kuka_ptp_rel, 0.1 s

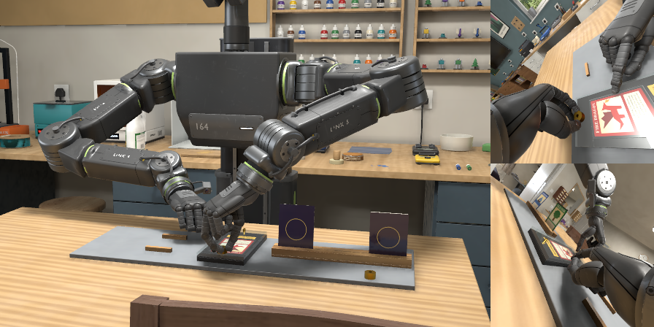R joints 60 29 -92 115 1 -47 69, 459 84 5, 32 33 -89, 63 63 46, 0, tips 28 65 79, 25 91 103, 4 34 54, -8 32 50, -19 31 46. L joints 96 48 -113 93 108 -37 -25, 556 165 37, 0 2 -100, -51 86 2, 6, tips 11 -30 103, 20 -53 106, 5 -45 103, -9 -35 48, -18 -34 43. Torso joints 677. Base. Camera 1484 536 354, -93 -33 -17, -34 94 0

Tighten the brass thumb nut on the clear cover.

L: PTP_REL {A1 -1.93, A2 -2.31, A3 2.91, A4 -4.78, A5 3.12, A6 -7.07, A7 -10.86}
L: GRIP(0.0)
L: SET_thumb({thumb_x 0.8, thumb_y -1.0, thumb_z 0.5})
L: SET_index({index_x 0.0, index_y 2.1, index_z -0.8})
L: SET_middle({middle_x 0.2, middle_y 1.3, middle_z 0.5})
L: SET_little({little_x -0.5, little_y -1.6, little_z -1.5})
